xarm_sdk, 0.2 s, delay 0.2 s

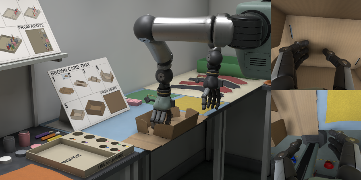R 377 -250 57, 1 20 -98, -6 -98 -20, 76, tips 0 -50 145, 23 44 146, 0 44 146, -23 44 146. L 470 43 21, 0 3 -100, -8 -100 -3, 39, tips 0 29 145, 23 -28 147, 0 -28 146, -23 -28 147. Base. Camera -358 1613 646, 51 -82 -25, -85 -52 -1
right.set_servo_cartesian([377.5, -249.7, 56.7, -168.2, 0.0, -3.8])
right.set_gripper_position(512)
right.move_thumb(0.0, -49.9, 144.6)
right.move_index(23.0, 43.7, 146.3)
right.move_middle(0.0, 43.8, 146.2)
right.move_ring(-23.0, 43.9, 146.2)
left.set_servo_cartesian([469.6, 43.4, 21.3, -178.5, 0.3, -4.3])
left.set_gripper_position(264)
left.move_thumb(0.0, 28.6, 144.9)
left.move_index(23.0, -28.3, 146.5)
left.move_middle(0.0, -28.3, 146.5)
left.move_ring(-23.0, -28.3, 146.5)
base.move(0.0, 0.0, 0.0)

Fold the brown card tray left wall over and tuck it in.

right.set_servo_cartesian([371.5, -251.3, 51.5, -161.6, 0.1, -3.8])
right.set_gripper_position(418)
right.move_thumb(0.0, -42.3, 144.7)
right.move_index(23.0, 37.6, 146.3)
right.move_middle(0.0, 36.6, 146.2)
right.move_ring(-23.0, 36.1, 146.2)
left.set_servo_cartesian([469.2, 44.3, 13.9, -177.5, 0.5, -4.2])
left.set_gripper_position(317)
left.move_thumb(0.0, 36.3, 146.8)
left.move_index(23.0, -28.4, 146.5)
left.move_middle(0.0, -28.4, 146.5)
left.move_ring(-23.0, -28.4, 146.5)
base.move(0.1, 0.0, 0.0)
